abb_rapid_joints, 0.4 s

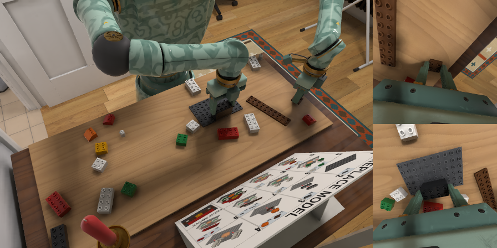R joints 111 12 -104 94 -112 93 -126, 486 -21 839, 0 0 -100, 0 100 0, 62. L joints 109 45 -108 91 119 -88 92, 560 251 811, 1 0 -100, -36 93 0, 29. Torso joints 200. Base. Camera 871 -371 1470, -50 28 -82, 49 87 0
T_ROB_R: MoveAbsJ [111.3,12.0,-104.2,94.5,-112.1,92.8,-126.4], vmax, fine, tool0;
T_ROB_R: g_MoveTo 62.4;
T_ROB_L: MoveAbsJ [109.0,45.3,-108.5,91.4,119.2,-87.7,91.8], vmax, fine, tool0;
T_ROB_L: g_MoveTo 29.2;
Set_torso [200.3];
Set_base [0.0,0.0,0.0];

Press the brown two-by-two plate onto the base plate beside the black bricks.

T_ROB_R: MoveAbsJ [111.2,12.0,-104.2,94.6,-112.2,92.6,-126.2], vmax, fine, tool0;
T_ROB_R: g_MoveTo 77.4;
T_ROB_L: MoveAbsJ [109.1,44.8,-108.7,91.2,119.3,-88.2,92.2], vmax, fine, tool0;
T_ROB_L: g_MoveTo 0.3;
